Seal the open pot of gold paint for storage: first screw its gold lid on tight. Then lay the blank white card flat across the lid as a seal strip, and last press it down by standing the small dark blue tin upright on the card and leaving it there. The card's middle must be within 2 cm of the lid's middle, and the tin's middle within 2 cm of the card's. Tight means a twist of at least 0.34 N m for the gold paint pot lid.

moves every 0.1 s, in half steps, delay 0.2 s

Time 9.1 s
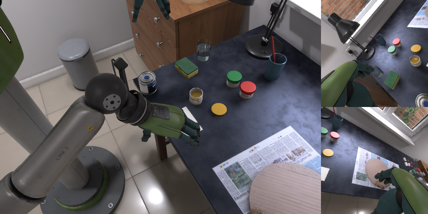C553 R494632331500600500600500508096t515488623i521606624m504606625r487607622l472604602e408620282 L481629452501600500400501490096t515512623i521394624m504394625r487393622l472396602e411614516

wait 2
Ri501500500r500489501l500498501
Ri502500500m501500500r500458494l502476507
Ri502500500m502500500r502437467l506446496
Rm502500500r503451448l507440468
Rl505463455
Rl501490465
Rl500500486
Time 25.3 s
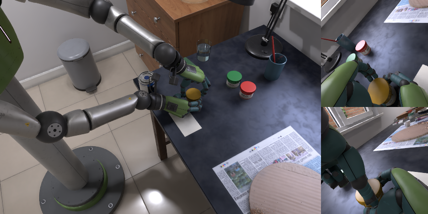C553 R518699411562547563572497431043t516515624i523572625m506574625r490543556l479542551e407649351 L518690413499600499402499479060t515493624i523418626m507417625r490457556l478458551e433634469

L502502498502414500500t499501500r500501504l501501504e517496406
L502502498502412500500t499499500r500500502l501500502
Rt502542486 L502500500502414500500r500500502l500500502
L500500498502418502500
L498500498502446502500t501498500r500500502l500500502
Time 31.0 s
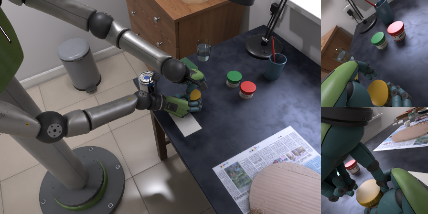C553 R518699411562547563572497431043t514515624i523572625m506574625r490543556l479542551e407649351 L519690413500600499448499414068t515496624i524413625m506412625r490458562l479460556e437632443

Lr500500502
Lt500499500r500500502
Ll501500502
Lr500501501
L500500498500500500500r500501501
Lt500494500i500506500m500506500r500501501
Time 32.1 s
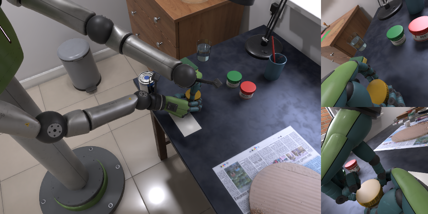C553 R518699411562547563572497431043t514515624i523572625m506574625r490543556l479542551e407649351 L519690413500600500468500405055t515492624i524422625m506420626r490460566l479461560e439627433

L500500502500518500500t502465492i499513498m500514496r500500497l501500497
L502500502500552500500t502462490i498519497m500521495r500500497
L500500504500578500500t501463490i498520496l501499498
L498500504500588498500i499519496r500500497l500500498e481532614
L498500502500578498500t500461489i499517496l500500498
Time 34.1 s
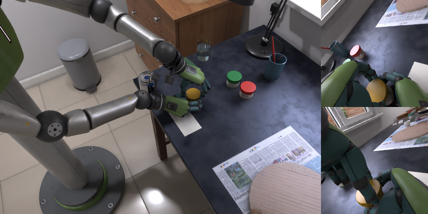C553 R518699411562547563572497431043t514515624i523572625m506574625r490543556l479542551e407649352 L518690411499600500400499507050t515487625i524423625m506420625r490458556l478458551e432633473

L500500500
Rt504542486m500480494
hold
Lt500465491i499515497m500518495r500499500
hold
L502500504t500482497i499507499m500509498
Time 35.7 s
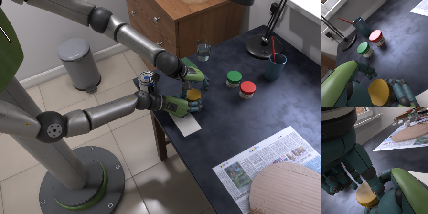C553 R518699411562547563572497431043t514515624i523572625m506574625r490543556l479542551e407649351 L519690413500600499419499442069t515496624i524413625m506412626r490459560l478460554e434635456

L502500498502416500500r500500502l500500502
L500500498502434502500t500498500r500500502
L498500498502468502500
Lr500500501l501500501
Rt505542486i499480495
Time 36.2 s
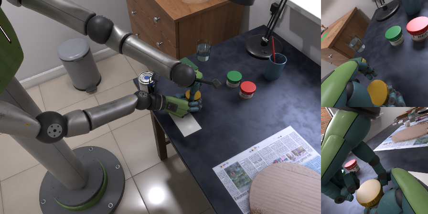C553 R518699411562547563572497431043t514515624i523572625m506574625r490543556l479542551e407649351 L519690413500600500468500405066t515494624i524413625m506413626r490460565l478461558e438627433

hold
hold
Lt500497500i500503500m500503500
Lt500492500i500509500m500508500
Lt500488500i500512500m500512500
Lt500497500i499500500m500501499
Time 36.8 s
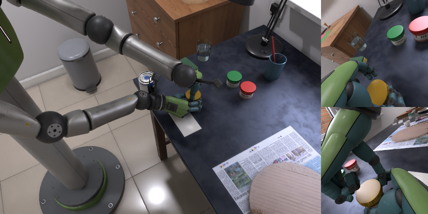C553 R518699411562547563572497431043t515515624i525572625m507574626r490543556l479542551e407649351 L519690413500600500468500405063t515493624i524415625m506414626r490460566l479461559e438627433

Lt501486499i499502500m500503499r500500498l500500499
Lt502471495i499509499m500510497r500500497l500500497
L500500502500506500500t503464492i499515498m499515496
L500500502498534500500t502467492r500500497l501500498
L500500502498566500500t502462490i498519496m500522494r500500497l501499498
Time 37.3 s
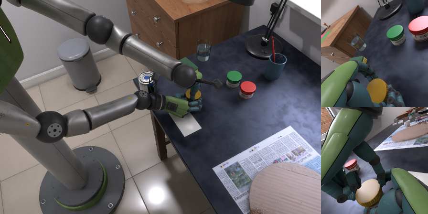C553 R518699411562547563572497431043t515515624i525572625m507574626r490543556l479542551e407649351 L519690412500600500468500405052t516487624i524421625m506419625r490460564l479460557e438627434

L498500502500584498500t501463490l501499498e481538610
L498500500500590498500r500500497l500500498e481524610
L498500500500590500500t500461489m500520495l500500498e483512600
L498500500500588500500e483502590
R500500500500500500500 L500500500500492500500t494461489m500518495r500499498l500499498e500500492
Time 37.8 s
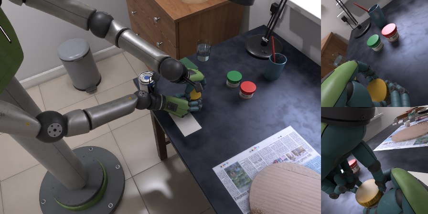C553 R518699411562547562572497431043t516515624i524572625m507574626r490543556l479542551e407649351 L518690412500600500422500437051t519487625i523423625m506421625r490460560l479460554e435635454

hold
Lt492461489r500499498
hold
hold
Lt499463490i499517497r499499499l500499499
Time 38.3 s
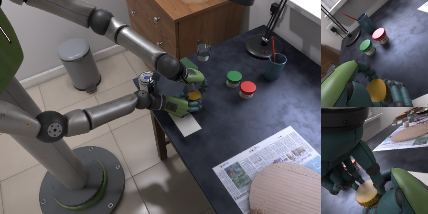C553 R518699411562548562572496430043t517515625i524572625m507573625r490543556l479542551e407649352 L518690412499600500415499447050t515487625i523423625m506420625r490459557l479459552e434635457

hold
L500500502500508500500t498465491i499516497r500498499
L500500502500516500500
L500502502500522498500t498466491i498515497m500518495r500499500
L500502500500524498500t497466491
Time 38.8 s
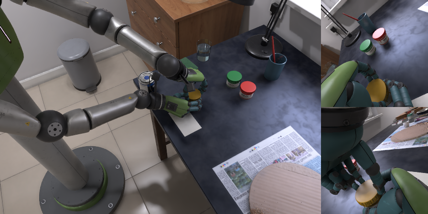C553 R518699411563548562571496430043t517515625i524572625m507573625r490543556l479542551e407649352 L518690412499600500414499450051t516487625i524423625m506420625r490457556l478458551e434636459

L498502500502526500500t495466491
L498502500502526500500t494464490i499516497m501518495
Rt500542486m499482494 L500502500500520498500t493462489i499518497m501519495
hold
hold
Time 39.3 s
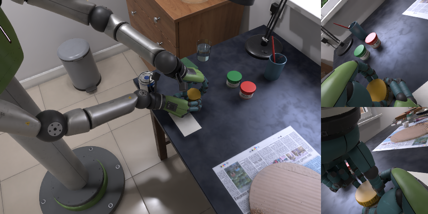C553 R518699411563548561571496430043t519514625i524572625m506572625r490543556l479542551e407648352 L518690412500600500406500467050t519487625i523422625m505420625r490457556l478458551e433636464

Rt499541487i498481495m500484495 Lt495463490i499517497m501518495
R500498500502494500500t498520496i499491498m500492498 L500500502500502500500t495482497i500508499m501509498
R500498500502492500500t500499500i500500501m500499500 L500500502500498500500t500501500i500499500m500500501
R500496500i500501500m500501500e509496482 L500500500500498500500m500499500
R500496500500500500500t500499500i500502500m500502500e510494486 L500500500500498500500t499501500i500498500m500498500
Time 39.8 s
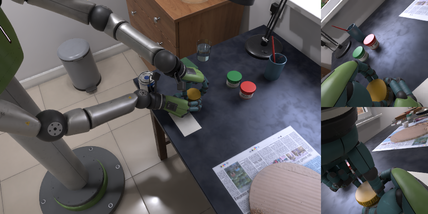C553 R518699411563548561571497430043t519514625i524572625m506572625r490543556l479542551e407649352 L518690412500600500405500468051t519487625i523422625m506420625r490457556l478458551e433636464

R500494500t500499500i500502500m500502500e508494492 L500498500500496500500t499501500i500498500m500498500
R498492498t500498500i500503500m500503500e504498488 L500498500500494500500t499502500i500497500m500497500
R486488484t499495500i500508500m500509500r500499502l500499501e495510460 Lt498507500i500492500m500492500r500500503l500501501
R471480469t498493500i500513500m500513500r500498506l501498505e480526435 Lt497504500m500494500r500503506l501502505
R457472457502500500500t497495500i500512500r500498504l500499504 Li500496500m500498500r500501504l500502504
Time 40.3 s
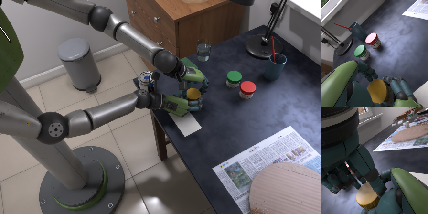C553 R517697410562548562572497430051t519510625i524576626m506576625r490543556l479542551e408649346 L518690412500600500407500464059t519492625i523419625m506417626r490457556l478458551e433636463

R451466449504502500500i500506500r500499506l500499503 Lt498499500r500502505l501502506
R455468449514504504500t498500500r500499505l501498503 Lr500501505
R465472455524508511500r500499505 Lm501500500r500502503l501500504
R473482463530510513500r500500502l501499502e475510455 Lr500500502l500500502
R479490469532512515500r500500501l500500501 L500496500
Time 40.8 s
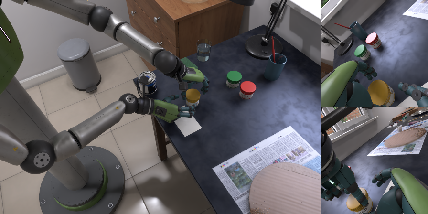C553 R506690398562545564570504429069t515504625i524588626m506588625r490540564l479538557e398656326 L518690412500600500407500464066t516495625i523413626m506413626r490460565l479461558e433636463

R481496469532512515500 L500478500
R481498469532512515500l500501501 L498460498498500500500
R481500469532512515500 L488460486488504498500
R481500471532512515500l500501501 L479470473478510493500e487506536
R479502469530512515500e458518493 L471484471472512491500
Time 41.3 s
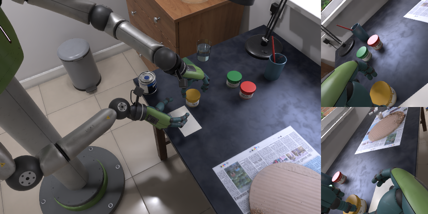C553 R501687391564536568560531427069t515505625i524588626m506588625r490540566l479538559e393658320 L518685412500600499407500464066t516494625i523413626m507413626r490460566l479461560e433635464

R479502469532512515500e450524503 L469492467470512493500
R479502471532512513500e452522505 L467498465468510493500
R481502469530512513500e456518503 L469502465468510491500
R481502469530512515500e462514499 L469502465468512491500
R479502469532512515500e462512499 L469504465468512493500
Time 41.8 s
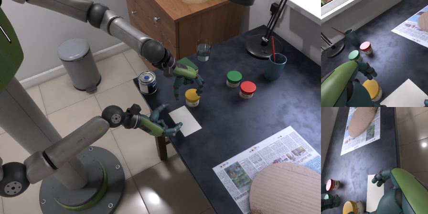C553 R495687383568524569546560434069t515505625i524588626m506588625r490540566l478539559e382663318 L511681402506597475404499473066t516494625i523413626m507413626r490460566l479461560e427639473

R479504469532512515500e460512503 L469512467468512493500
R479504469530512515500e464510501 L471522471470512491500
R481502471530512515500e466510503 L481544479480508493500
R481504469532512515500e464510507 L488564488490504498500
R481504471532512513500e468508503 L494560494
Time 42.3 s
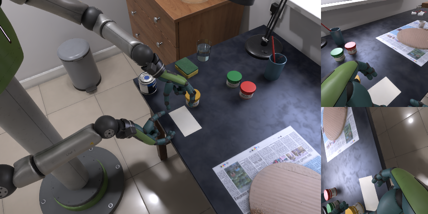C553 R490687374573514567530582451069t515505625i524588626m506588625r490540566l478539559e371666318 L503683392508585447401500485066t516494625i523413626m507413626r490460566l479461560e418646479

R479506473532514515500 L498546500498500500500
R481508473530514515500e472504501 L500524500
R483512476530512515500e474504501
R485520480532512515500
R488528486530512513500
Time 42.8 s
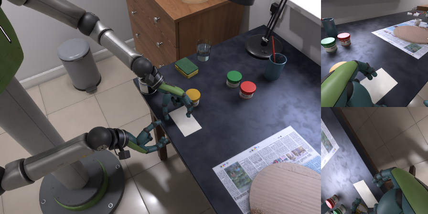C553 R485688366579506561513596474069t515505625i524588626m506588625r490540566l478539559e363668319 L501696390508582443401500487066t515494625i523413626m507413626r490460566l479461560e413650477

R498548494526510511500
R508560500520506509500
R512558504510504506500
R510542506
R506524504500500500500
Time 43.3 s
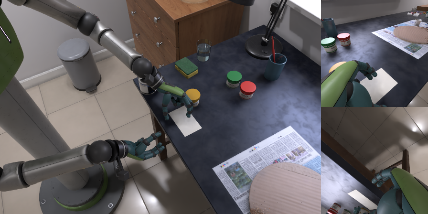C553 R484700363584500554500600500069t515505625i524588626m506588625r490540566l478539559e361669321 L501696390508582443401500487066t516494625i523413626m507413626r490460566l479461560e414650477

R502508502
hold
hold
R502500502t500501500i500499500m500497500 L502514498
R506500504t500507500i500494500m500492500 L504526496
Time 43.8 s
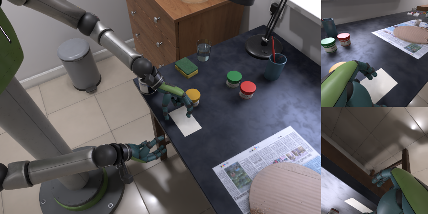C553 R485704364585501553500600500069t515505625i524588626m506588625r490540566l478539559e362669322 L501695390508582443401500487066t516494625i523413626m507413626r490460566l479461560e414650477

R510500506t500510500i500490500m500488500 L504528496
R510500506t500510500i500490500m500488500 L502520498
R510500506t500510500i500489500m500488500e512498496
R510500504t500509500i500487500m500488500e512498496 L494506498
R508500504t500510500i500488500m500495500 L484504494m499500500
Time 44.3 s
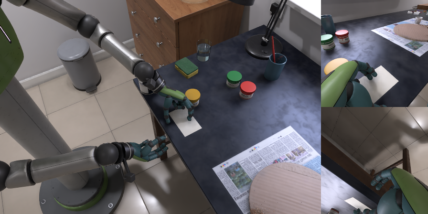C553 R486704365585501553500600500050t515514625i524579626m506577625r490540566l478539559e363669323 L502700390508582443401501487066t516494625i523413626m507413625r490460566l479461560e413651474

R506498504t500510500m500495500 L474504487
R506498504t500504499i499496499m500497499 L466504483
R506500502t501511497i499493498m500492498r500500498l501500498 L463504481m499502500
Rt500503499i500499499m500499499r500500501l501500500 L459504481
Rt500509498i500497499m500497499r500500499l500500499 L461504481
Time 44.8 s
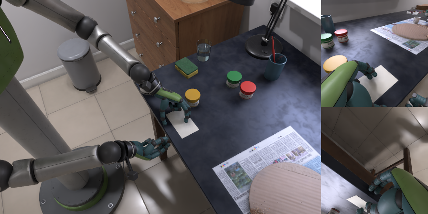C553 R488704366585501553499600500023t515527625i524564626m506565625r490540566l478539559e366668323 L498700387509582443401501487067t516494625i523413626m507411625r490460566l479461560e410653474

Rt499497501i500504501m500503501r500500501l500500501 L461504481m499503500e482510499
Ri500503501 L461504481e484510500
L462504483
L468504485m499501501
L480504491
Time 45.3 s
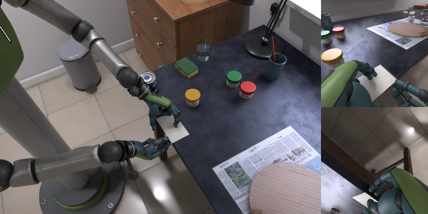C553 R489704366585501553500600500019t515530624i524564625m506564625r490540566l479539559e366668323 L487700382509582443401501487066t515494625i523413626m506413625r490460566l479461560e404657473

L492504496
hold
hold
L492504496
L484506494
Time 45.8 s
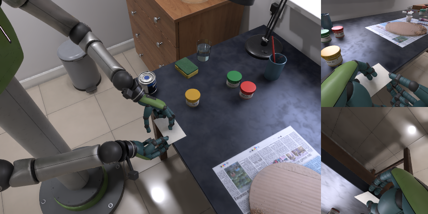C553 R489704366585501553499600500020t515529624i524564625m506564625r490540566l479539559e366668323 L484700380509582443401501487066t515494625i523413626m506413625r490460566l479461560e403658473

L480506491m499501500
L482506493
L488506496
hold
Lm499503500
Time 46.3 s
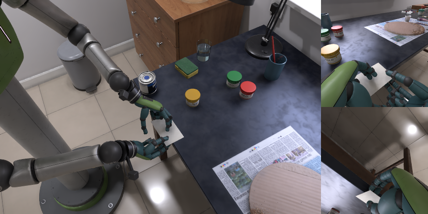C553 R489704366585501553499600500020t515529624i524564625m506564625r490540566l479539559e366668323 L480700379509582443401502487067t515494625i523413626m506411625r490460566l479461560e401659472

Lm499504500
Rt500502500i500497500m500498500
Rt500504500i500495500m500496500
Rt500504500i500495500m500496500
Rt500504500i500495500m500496500
Rt500503500i500495500m500496500 Lm499504501
Rt500503500i500495500m500496500
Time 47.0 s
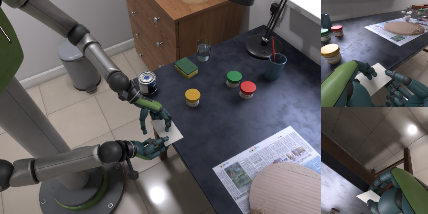C553 R489704366585501553499600500013t515533624i524560625m506561625r490540566l479539559e366668323 L480700378509582443401502487067t515494625i523413626m506411625r490460566l479461560e400659472

Rt500503500i500499499m500496500 Lm499505500
Rt500504500i500500499m500495500
Rt500504500m500501500
Rt500504500
Rt500504500
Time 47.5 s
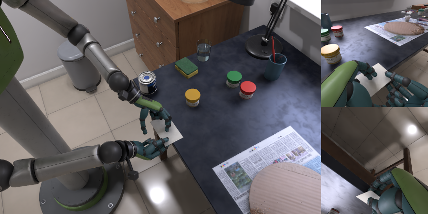C553 R489704366585501553499600500003t515538624i524557625m506556626r490540566l479539559e366668323 L480700378509582443401502487066t515494625i523413626m506414625r490460566l479461560e400659472

Rt500500499m500498499 Lm499500501
Rt500503499i499498500m500496499r500500499l500500499
Rt501504498i499497499m500495498r500500497l501500497 Lm499499501
hold
R502500498r500500497l501501497 Lm499498501
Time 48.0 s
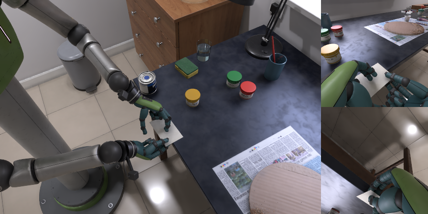C553 R489704366585501553499600500000t515543623i524557625m506556625r490540565l479539558e366668323 L480700378509582443401501487065t515494625i523413626m506415625r490460566l479461560e400659472

Rr500500497
Rl500500498 Lm499497501
Rr500500497l500500498 Lm499498500
Rl500500498 Lm499497500
Rr500501498l500501498
hold
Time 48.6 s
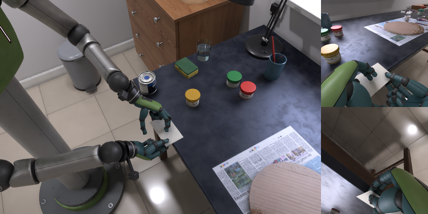C553 R489704366585501553499600500000t516543623i523556625m506556625r490540560l479540554e366668323 L480700378509582443401501487066t515494625i523413626m506414625r490460566l479461560e400659472

Rr500501499l500501499
Rr500501499 L500500502t500503500i500496500m499493501
R500498500 L500480504t500508500i500491500m499486500
Rr499501499 L500458510504500502500t500513499i500488500m499480499
Rt500503499 L497448538512504500500t500510500i500490500m500489500e523474541
R500496500 L492450568522510501500m501498500
R500478500 L490458588528514501500m501503500
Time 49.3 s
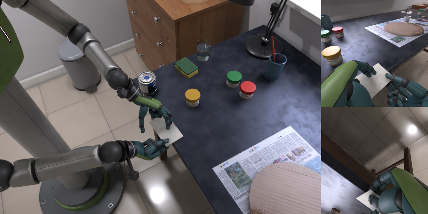C553 R489704366585501553500600500000t516543623i523556625m506555625r490542557l478541552e366668323 L479694380508583445401501487090t515505624i523402626m505397625r490460566l479461560e403657476

R502458502 L485464592530516501500m501503500
R512446512500494500500 L485468598532516501500
R527446525498488502500 L487470600534514501500
R543454535498482502500 L487470600534514501500e506438572
R553470547498478502500 L485472598532516501500
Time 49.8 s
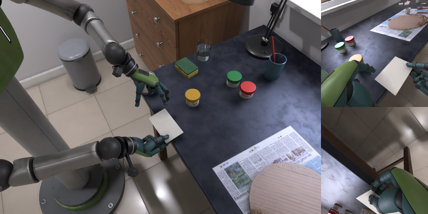C553 R490696367584501555499600500000t515543623i523556625m506555625r489542557l478541552e367668323 L476685402503594466400503498094t515507624i523398626m506398625r490460566l479461560e406647493

R559480552498476502500 L487472594532516501500
R559484552498474502500e590464509 L490478586528512501500
R559486552498474502500e592458513 L492494562520508501500
R559486552498474504500 L495510534512506500500
R559488552496476504500 L498510514
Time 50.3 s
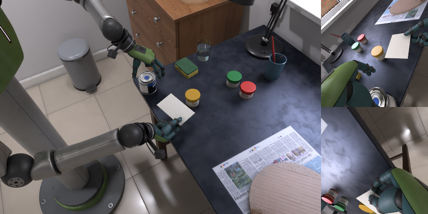C553 R503688380571503570498600497000t515543623i523556625m506555625r489542557l478541552e388661324 L473678429501600494401501512094t515507624i523398626m507399625r490460566l479461560e405631510

R557488550496476502500 L500504504502500500500
R555490550498476502500m500499500
R549494545498478504500e583420542
R535504533498486502500e565428534
R522514515498494502500m500498499
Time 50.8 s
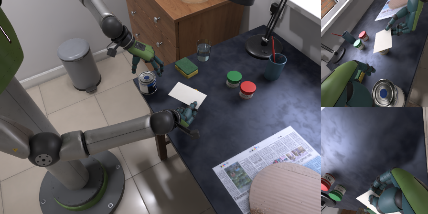C553 R520685395551507586497600494000t515543623i523556625m506555625r489542557l478541552e415642337 L472679434500600500401500514094t515507624i523398626m507399625r490460566l479461560e404629512

R508514504498496502500
hold
hold
hold
R500510502498502498500 L500514500
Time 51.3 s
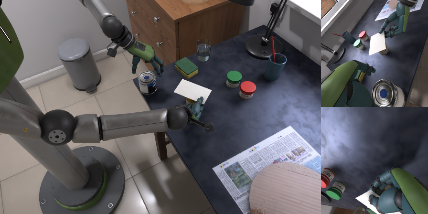C553 R523686399546508588496600493000t515543623i523556625m506555625r489542557l478541552e421634341 L472679434500600500401500514094t515507624i523398626m507399625r490460566l479461560e404629512

R500516502496500496500 L500530500
R500516504496500496500 L498538502
R502512502e506490502 L500536500
R500510502e508488500 L500534500
R502508498 L500530500
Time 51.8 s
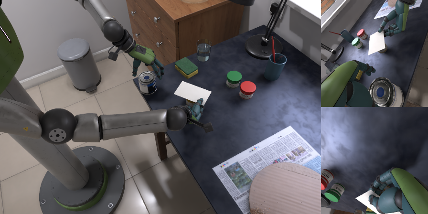C553 R524689399547509588498600491000t515543623i523556625m506555625r489542557l478541552e422634342 L472685434500600500401500514094t515507624i523398626m507399625r490460566l479461560e402632511

R500504500 L500516500
hold
hold
Rt499504499
Rt500503499i500499500 Lt500498500i500501500m500503500
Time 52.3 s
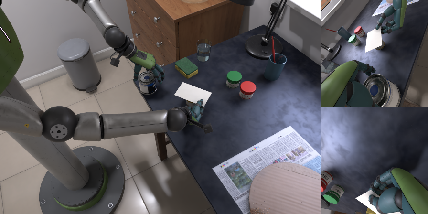C553 R524691399547509588498600491000t515543623i523556625m506555625r489542557l478541552e422633343 L472690434500600500401500514094t515508624i523398626m507399625r490460566l479461560e402633510

R500500500498496500500t500501500m500499500 L500500500500498500500t500492500i500507500m500508500
Rt500499500i500501500m500501500 L500500500500496500500t500489500i500511500m500512500
R502500498500500500500t500498500m500502500 L500500500500498500500t500489500i500510500m500512500
R500500498t500498500i500502500m500502500e498504486 L500500500500502500500t499502500i500509500m500512500
R500500500500502500500t500497500i500503500m500503500e498506484 L500500500500504500500i500509500m500505500
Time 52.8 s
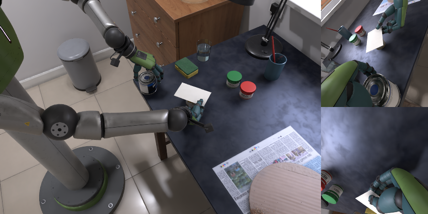C553 R524691399546510588499599490000t515542623i524557625m506557625r489542557l478541552e423632343 L472690434500600500401500513073t516498625i523409626m506411625r490460566l479461560e402634510

R498500496500502500500t500492501i500507500m500506500r500500502l500500502e496506484 Lt500494500i500498500m500501500
R491498480t500488501i500509500m500509500e489518462 Lt501481500i500501500m500504499r500500498l500499498
R481500463t500489501r500499506l501497504e478530437 L500498500t501472498i499506500m500509498r500500497l501500497
R473500451t500493500l501498504 Lt501473498i499511500m499514498r500500497l501499497
R470496445t500496500r500501503l500500503 Li499513500m499516497r500500497l501499497
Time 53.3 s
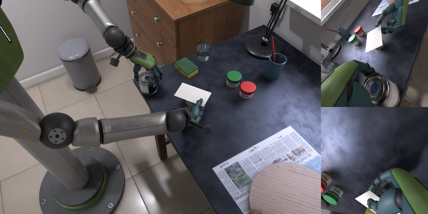C553 R522691395547510588498599490021t515530624i524566625m506566625r490541560l478540555e420636334 L472690434500600500401500515067t515495625i523412626m506413625r490460564l479461558e401633510

R468488435r500500502l500500503 Lm500517497r500500497
R464480431r500500502 Li499513499r500500497l500500498
R462474427r500499502 Lt500474497m500516497r500500497l500500498
R464472431 L500494500
R472476445 L500476500m500515497r500499498l500499498
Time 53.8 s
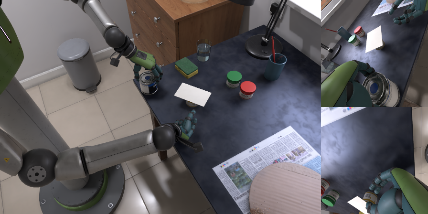C553 R513688380547510588498599490026t515527624i524567625m507567625r490541565l478539559e412642317 L472690434500600500401500515067t516495625i523413626m506414625r490460560l479460554e401633510

R479482463 L502454500
R490492484 L508436496
L518428491i499511500r499499499l500499499
R500500500 L543442481e543488481
L563464470
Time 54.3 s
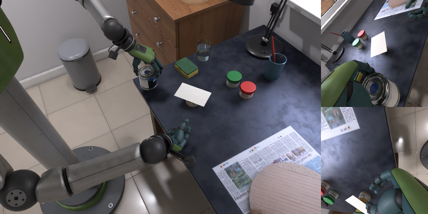C553 R508683369547510588498599490026t515527624i524567625m507567625r490541566l478539559e405643303 L473680434500600500401500514067t515496624i523413626m506414625r490459557l479459552e403631511

L577478464r500499499l500500499
L579488462
L583492460
L583494460
L581494460
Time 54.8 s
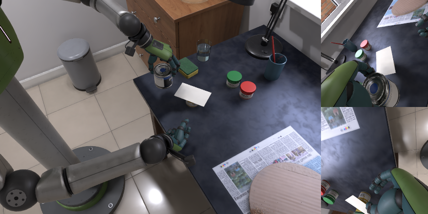C553 R508683369547510588498599490026t515527624i524567625m507567625r490541566l478539559e405643303 L494672424500600500401500514067t515495624i523413626m506414625r490458556l478458551e419632497

L577496462e548492439
L573498464e544488443
L565498470
R500500500 L547504479
L530510487
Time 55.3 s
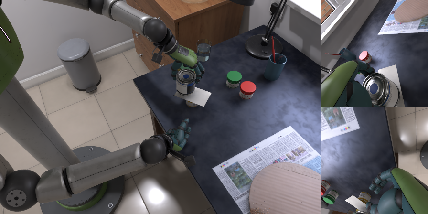C553 R508683369547510588498599490026t515527624i524567625m507567625r490541566l478539559e405643303 L512672415499600500401499515067t515495624i523413626m506414625r490458556l478458551e429630484

hold
L504500498t499474497r500499500
L500498500
hold
L498500500
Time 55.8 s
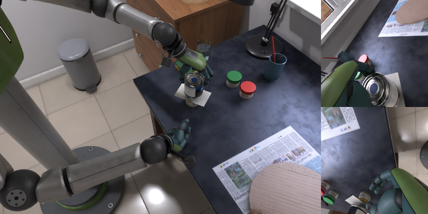C553 R508683369547510588498599490026t515527624i524567625m507567625r490541566l478539559e405643303 L518673412500600500401500514067t514496624i523413626m506414625r490457556l478458551e433630477

L496506500
L496514502t502473498
L496514502
L498510500
L498506500
